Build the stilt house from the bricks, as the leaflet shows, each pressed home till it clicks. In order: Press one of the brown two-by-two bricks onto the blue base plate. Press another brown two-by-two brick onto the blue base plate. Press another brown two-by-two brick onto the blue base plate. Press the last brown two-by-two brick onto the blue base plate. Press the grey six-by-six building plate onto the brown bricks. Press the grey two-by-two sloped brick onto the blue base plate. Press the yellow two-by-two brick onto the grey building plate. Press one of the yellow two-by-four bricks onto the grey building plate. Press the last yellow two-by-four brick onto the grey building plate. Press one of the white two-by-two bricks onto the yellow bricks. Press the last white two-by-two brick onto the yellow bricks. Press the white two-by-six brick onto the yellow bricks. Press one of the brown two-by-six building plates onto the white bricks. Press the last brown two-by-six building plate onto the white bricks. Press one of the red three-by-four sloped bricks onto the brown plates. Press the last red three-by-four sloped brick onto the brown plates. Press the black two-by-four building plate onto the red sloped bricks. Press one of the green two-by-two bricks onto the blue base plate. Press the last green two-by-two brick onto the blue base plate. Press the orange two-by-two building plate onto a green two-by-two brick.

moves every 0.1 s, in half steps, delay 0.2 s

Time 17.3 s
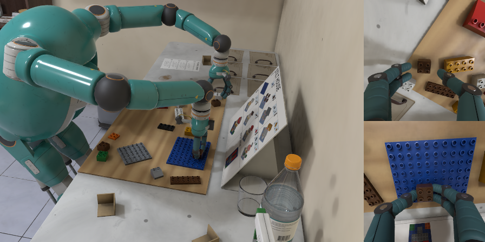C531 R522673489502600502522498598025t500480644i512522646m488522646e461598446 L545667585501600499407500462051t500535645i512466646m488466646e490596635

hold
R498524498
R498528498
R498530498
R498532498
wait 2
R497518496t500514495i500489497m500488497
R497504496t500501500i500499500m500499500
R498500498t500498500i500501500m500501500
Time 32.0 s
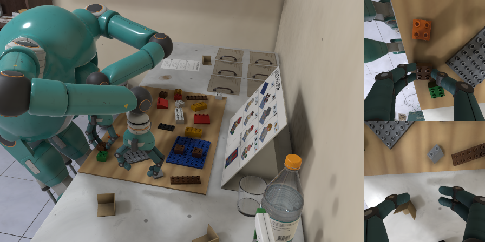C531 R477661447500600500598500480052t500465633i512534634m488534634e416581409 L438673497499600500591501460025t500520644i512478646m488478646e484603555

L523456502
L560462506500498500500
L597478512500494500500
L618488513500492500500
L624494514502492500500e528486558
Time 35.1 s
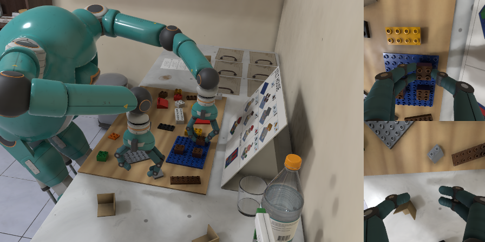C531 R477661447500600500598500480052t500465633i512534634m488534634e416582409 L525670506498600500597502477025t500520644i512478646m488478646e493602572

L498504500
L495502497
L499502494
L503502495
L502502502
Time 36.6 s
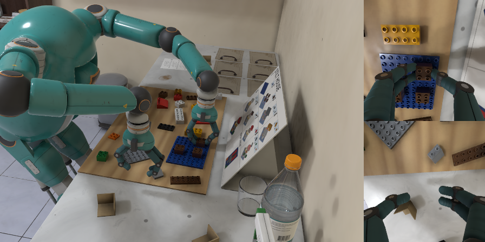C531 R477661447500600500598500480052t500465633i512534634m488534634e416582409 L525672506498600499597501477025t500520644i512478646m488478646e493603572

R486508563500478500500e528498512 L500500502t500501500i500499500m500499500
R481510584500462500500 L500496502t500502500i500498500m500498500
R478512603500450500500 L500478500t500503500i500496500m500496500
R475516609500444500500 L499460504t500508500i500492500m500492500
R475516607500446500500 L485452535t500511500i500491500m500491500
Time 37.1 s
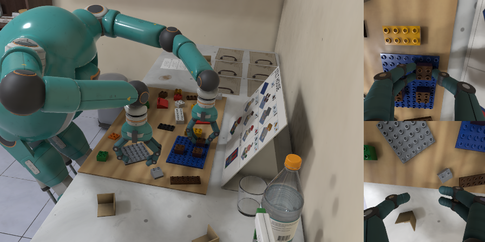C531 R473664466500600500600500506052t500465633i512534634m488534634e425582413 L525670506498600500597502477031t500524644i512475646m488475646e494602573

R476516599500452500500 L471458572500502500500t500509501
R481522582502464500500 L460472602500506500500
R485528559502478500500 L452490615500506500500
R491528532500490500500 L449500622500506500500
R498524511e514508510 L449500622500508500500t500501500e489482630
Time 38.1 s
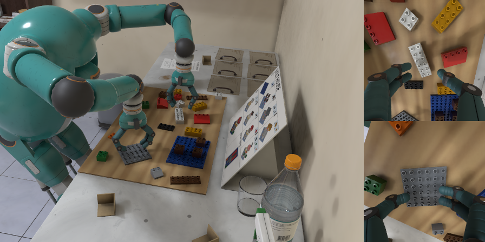C531 R466672491500600500590500544052t500465633i512534634m488534634e443590424 L503661558500600500595500468052t500535645i512466646m488467646e492591632

L449500622500508502500
L451500620500508502500e413466599
L454502613500506500500e405460587
R500502500 L461512594502504500500
L467522572
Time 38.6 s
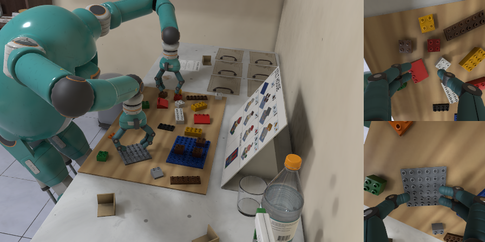C531 R467672491500600500590500544052t500465633i512534634m488534634e443589424 L490661590501600499592499461052t500535645i512466646m488467646e470583660

L482524541
L494526515
L500518502
hold
hold
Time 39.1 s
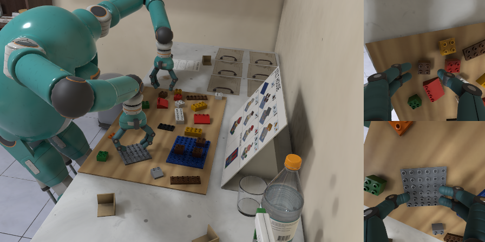C531 R466673490500600500590500544052t500465633i512534634m488534634e443590424 L486667600500600500592500461052t500535645i512466646m488467646e461582666

hold
L500500500
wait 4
R498500502
hold
hold
hold
L497520496498500500500t500492500i500508500m500508500
L495538495t500488500i500512500m500511500
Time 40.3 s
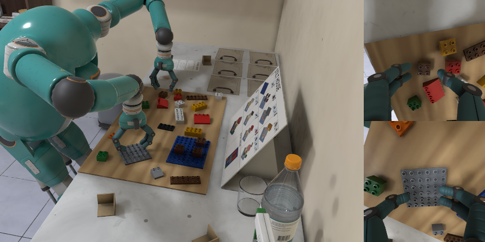C531 R466673491500600500590500544052t500465633i512534634m488534634e443590424 L486667601500600500592500461052t500535645i512466646m488467646e461582666

L497534494498498502500t500488500m500511500
L500518498t500495500i500504500m500504500
L500506500500500500500t500492498i500505499m500506499
Lt500482493i500514496m500514496
Lt500472487i500522492m500522492
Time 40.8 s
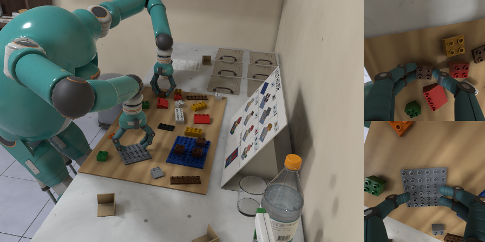C531 R466673491500600500590500544052t500465633i512534634m488534634e443590424 L485673600499600499592501462030t500524646i512477646m488477646e464585665

Lt500472486i500523491m500523491
Lt500472487i500523491m500523491
hold
L500496500
L500488500
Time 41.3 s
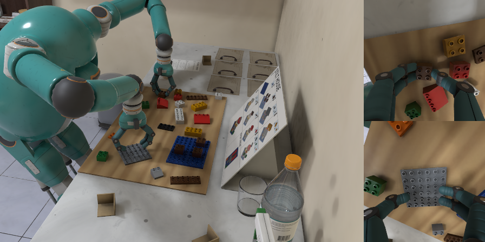C531 R466673491500600500590500544052t500465633i512534634m488534634e443590424 L485673600499600499592500461025t500521644i512478646m488478646e464585665

L500468498
L501450492
L512450460500498500500
L524460421
L529480394500496500500e593522424
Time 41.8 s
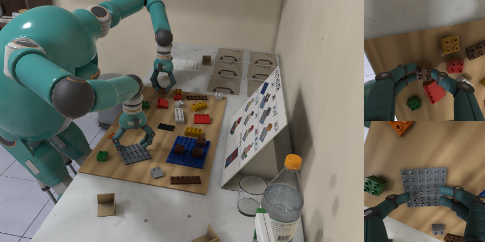C531 R466672491500600500590500544052t500465633i512534634m488534634e443590424 L486664596500600499592500462025t500521644i512478646m488478646e464583664

L532494383500492500500
L531500381500492500500
L531500381500492500500
L532500383500494498500
L531500381500494498500e553516388
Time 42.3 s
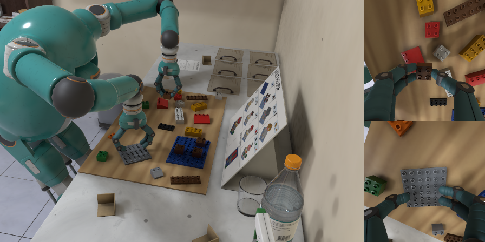C531 R466673491500600500590500544052t500465633i512534634m488534634e443590424 L493662569499600500594501466025t500521644i512478646m488478646e487590640

L531500381500492498500e542510384
L531500381500492500500
L532500383498494500500
L532500383498494498500
L530502388500494498500
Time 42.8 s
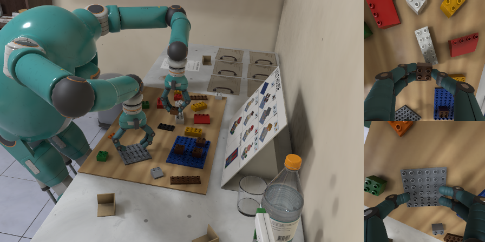C531 R466672491500600500590500544052t500465633i512534634m488534634e443590424 L502662538499600500596501473025t500521644i512478646m488478646e498594609

L528506396500494498500
L521520420
L516530447
L508532474
L503526491
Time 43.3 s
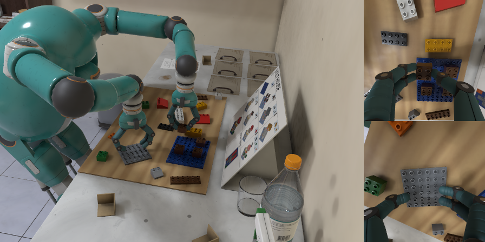C531 R466673491500600500590500544052t500465633i512534634m488534634e443590424 L508664511500600500597501477025t500521644i512478646m488478646e497599584

L502514500
hold
L500500502t500474488i500524491m500524491
hold
hold
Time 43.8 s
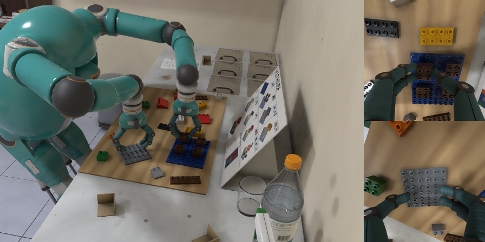C531 R466672491500600500590500544052t500465633i512534634m488534634e443590424 L509669509500600500597500477025t500521644i512478646m488478646e496601582

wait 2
L500504502501498504500
L501508506501496508500
L501508504
L500506502
L500504500
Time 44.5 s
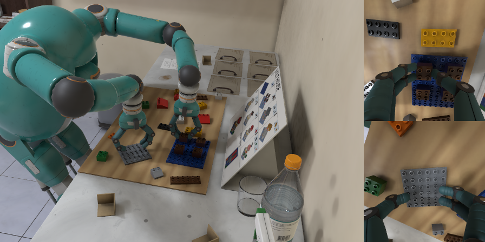C531 R466673491500600500590500544052t500465633i512534634m488534634e443590424 L509670510497600500598503478025t500521644i512479646m488479646e496602583

L500504502
L498504500
L495502497
L499502494
L505502495
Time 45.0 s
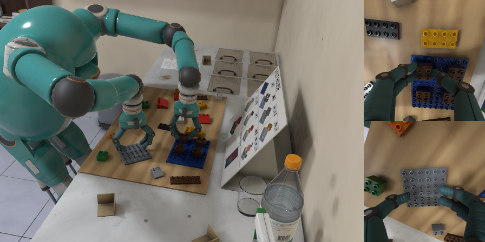C531 R466672491500600500590500544052t500465633i512534634m488534634e443590424 L509671510497600500598503478025t500521644i512479646m488479646e496602583

L504502501
L499504504
L497510505
L498516502502500502500
L498522502502500502500
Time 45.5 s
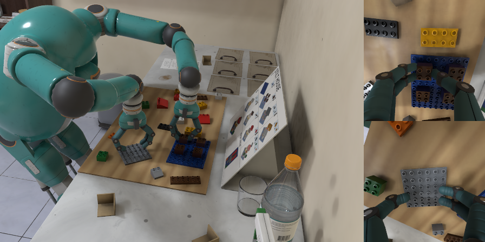C531 R466672491500600500590500544052t500465633i512534634m488534634e443590424 L509671510497600500598503478025t500521644i512479646m488479646e496602582

L498528502
hold
Lt500472487i500522492m500522492
hold
hold
R502514502
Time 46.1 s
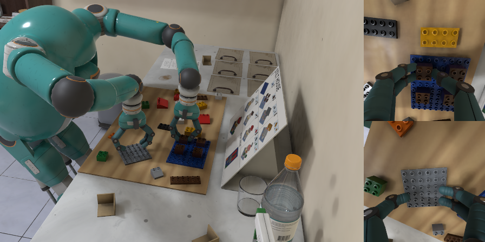C531 R466673491500600500590500544052t500465633i512534634m488534634e443590424 L509672510497600500598503478025t500521644i512479646m488479646e496603582

R505526503502500500500
R502526502
R502518500
R502510500
hold
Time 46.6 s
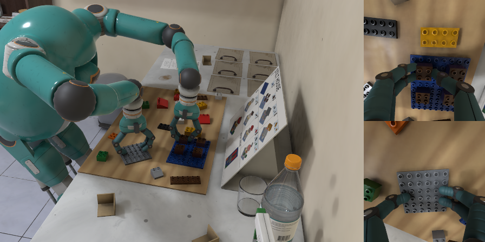C531 R466677491501600501590499544052t500465632i512534633m488534633e444593424 L509672510497600500598503478025t500521644i512479646m488479646e496603582

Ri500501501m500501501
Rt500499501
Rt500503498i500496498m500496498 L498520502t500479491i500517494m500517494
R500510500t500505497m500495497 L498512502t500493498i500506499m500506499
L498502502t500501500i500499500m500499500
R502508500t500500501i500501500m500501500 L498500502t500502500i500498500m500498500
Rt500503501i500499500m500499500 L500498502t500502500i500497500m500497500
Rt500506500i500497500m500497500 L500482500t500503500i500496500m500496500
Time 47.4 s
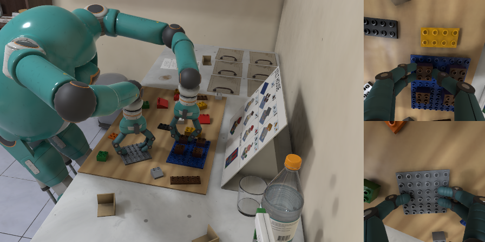C531 R466677491500600501590500544049t500466630i512532631m488532631e444593424 L509672510496600501598504478029t500523645i512477646m488477646e496603582

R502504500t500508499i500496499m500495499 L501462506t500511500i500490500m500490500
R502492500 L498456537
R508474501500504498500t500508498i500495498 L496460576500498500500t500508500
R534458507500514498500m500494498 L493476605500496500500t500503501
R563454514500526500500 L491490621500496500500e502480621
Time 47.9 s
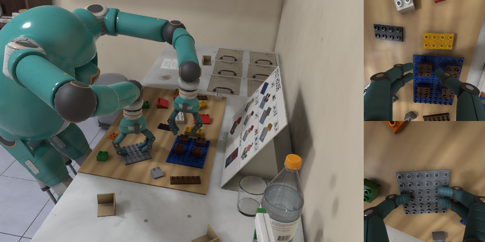C531 R467676491500600501590500544049t500466631i512532632m488532632e444592424 L509664515497600501598503478048t500533645i512468646m488468646e498598591

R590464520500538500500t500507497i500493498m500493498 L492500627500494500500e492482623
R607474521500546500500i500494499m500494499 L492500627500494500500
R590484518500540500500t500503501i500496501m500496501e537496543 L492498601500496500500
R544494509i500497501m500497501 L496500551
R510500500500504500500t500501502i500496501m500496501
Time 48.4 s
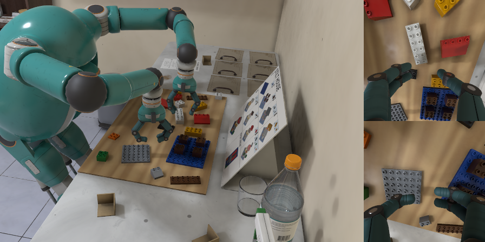C531 R487667495500600500599500515029t500477627i512523629m488523629e452589433 L507662547498600500599502483051t500535646i512466646m488466646e495593622

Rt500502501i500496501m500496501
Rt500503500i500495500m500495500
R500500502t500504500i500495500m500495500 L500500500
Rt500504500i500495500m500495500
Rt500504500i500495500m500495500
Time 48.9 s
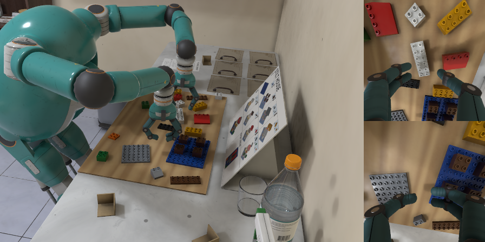C531 R491666496500600500600500510022t500479629i512518631m488518631e453589434 L506662551497600500599503483051t500535646i512466646m488466646e494593624

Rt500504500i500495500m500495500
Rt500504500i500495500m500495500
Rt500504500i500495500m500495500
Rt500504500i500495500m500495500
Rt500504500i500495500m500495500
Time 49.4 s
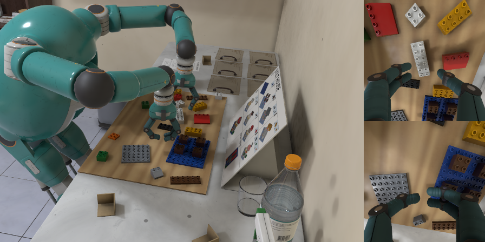C531 R491666496500600500599500510009t500485630i512511631m488511631e453589434 L506662551497600500599503483051t500535646i512466646m488466646e495593624

Rt500504500i500495500m500495500
R496498499t500495500i500509500m500509500 L501496504
R479496493t500486500i500518500m500518500 L498486514
R455496487t500478500i500523500m500526501 L497480533
R428504479t500481503i500522503m500522503 L494486564500498500500
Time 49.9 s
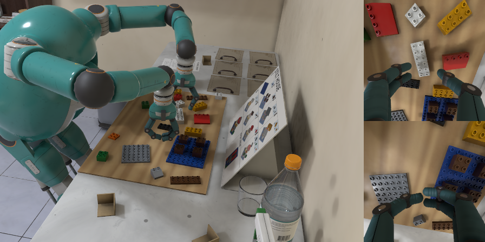C531 R490666496500600500599500510006t500487630i512509631m488509631e452588433 L506661551497600500599503483051t500535646i512466646m488466646e494592625

R411512476i500514503 L493494592500496498500
R417520477t500494502 L491500609500496498500
R434524482 L491506617500496500500
R462526490 L491508619500494500500
R487522496e497504496 L491506619502494498500
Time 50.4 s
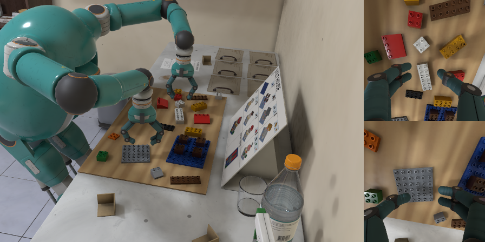C531 R470669490500600500599500510052t500465633i512534634m488534634e442589423 L505659573499600500599501486051t500535646i512466646m488466646e483588647

R498512500 L492508613502496498500
L492512601
L493520580500498500500
L495526554
L498528527
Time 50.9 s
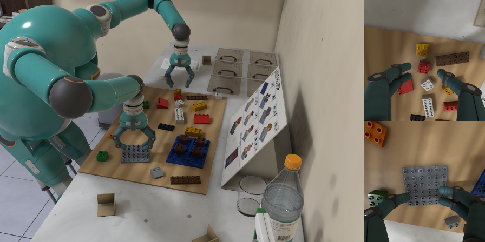C531 R467672490500600500599500510053t500464633i512534634m488534634e442590423 L503662602500600500599500490051t500535646i512466646m488466646e464583664

L499522508
L500512500
L500504500
hold
hold
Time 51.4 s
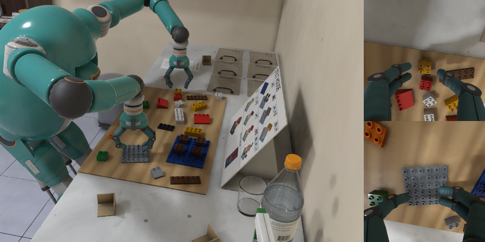C531 R467672490500600500599500510053t500464633i512534634m488534634e442590423 L502667607500600500600500490051t500535646i512466646m488466646e462583666

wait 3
R503504504
R507508507
R507518507
R505524503500500498500
R500524502
R498518500
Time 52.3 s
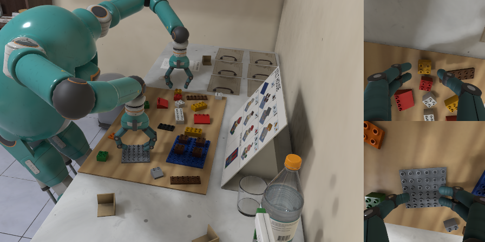C531 R468675491500600500599500510053t500464633i512534634m488534634e444592424 L502667607500600500600500490051t500535646i512466646m488466646e462583666

R500510500
Ri500501501
Rm500501501
hold
Rt500501500i500497498m500496498
R498510498i500496498m500495498
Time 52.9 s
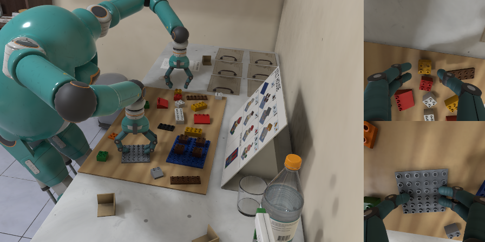C531 R469677491501600500599499510052t500464632i512533633m488534633e444593425 L502667607500600500600500490051t500535646i512466646m488466646e462583665

hold
Ri500497499m500497499
Rt500502500i500501500m500501500
Rt500505500i500499500m500499500
Rt500508499i500497499m500497499
Rt500508499i500495499m500495499
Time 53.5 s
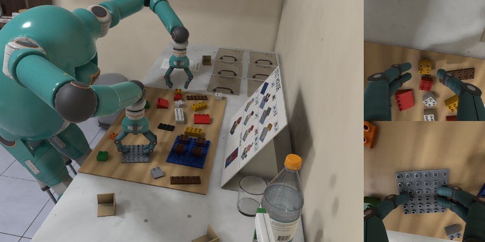C531 R468677491500600500599500510049t500465630i512531632m488531632e444593425 L502667607500600500600500490051t500535646i512466646m488466646e462583666

Ri500495498m500495498
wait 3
R502506500
hold
hold
R502504500
R502500500
R502498500
R502492500
R504478501
R517464503500504500500
R552462510500510500500
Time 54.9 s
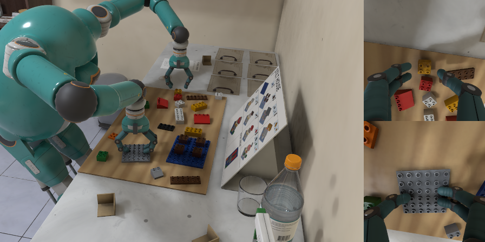C531 R469675491501600500599499510048t500466631i512531631m488531631e444592425 L502667607500600500600500490051t500535646i512466646m488466646e462583666

R588464518500518500500
R613470524500524500500e547490549
R622474527500526500500e552494560
R622478529500528500500e554500568
R616482528500526500500e550506571
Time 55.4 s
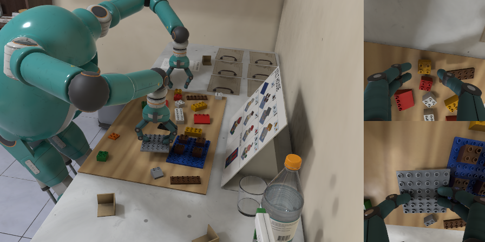C531 R492666496500600500600500493048t500466631i512531631m488531631e453589434 L502667607500600500600500490051t500535646i512466646m488466646e462583666

R601494522500520500500e541510564
R578508516502512500500 Le502496498
R544520507500506498500
R516524501
R500520498
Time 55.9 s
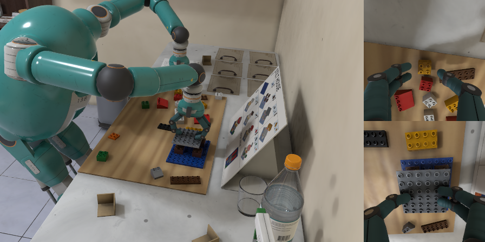C531 R515666501500600500597500478048t500466631i512531631m488531631e463592450 L502667607500600500600500490051t500535646i512466646m488466646e462583665

hold
R500500500
hold
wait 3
R502502502502498502500
R505504505503496504500
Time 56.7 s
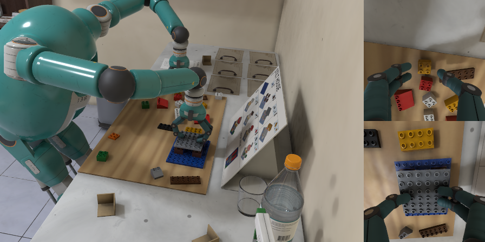C531 R516668501500600500597500478048t500466631i512531631m488531631e463593450 L502667607500600500600500490051t500535646i512466646m488466646e463583665

R503506504
R500506502
R500506502
R500506502
R498504498
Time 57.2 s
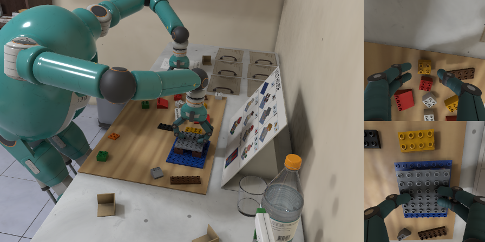C531 R516669502499600501598501479048t500466631i512531631m488531631e464595451 L502667607500600500600500490051t500535646i512466646m488466646e463583665

R495502495
R499502494
R504502497
R504502501
R501504504
